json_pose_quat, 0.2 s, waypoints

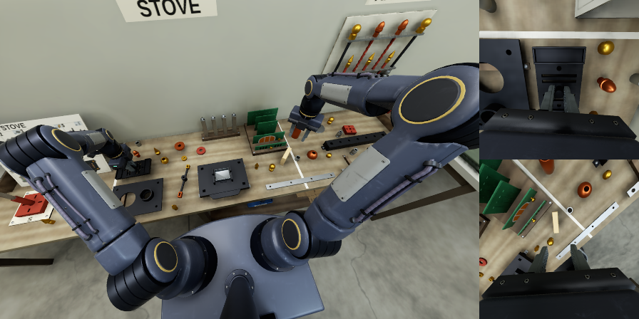R 425 -338 240, 0 0 -100, -67 -74 0, 44. L 537 439 50, 0 0 -100, 100 -8 0, 17. Base. Camera 42 -12 755, 52 -11 -85, -20 -98 0
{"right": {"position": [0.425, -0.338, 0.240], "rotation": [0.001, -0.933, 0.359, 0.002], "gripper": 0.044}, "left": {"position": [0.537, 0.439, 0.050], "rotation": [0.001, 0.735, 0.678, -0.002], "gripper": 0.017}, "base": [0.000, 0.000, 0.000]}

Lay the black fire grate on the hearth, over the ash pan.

{"right": {"position": [0.425, -0.339, 0.240]}, "left": {"position": [0.536, 0.434, 0.102], "rotation": [0.001, 0.735, 0.678, 0.000], "gripper": 0.000}}
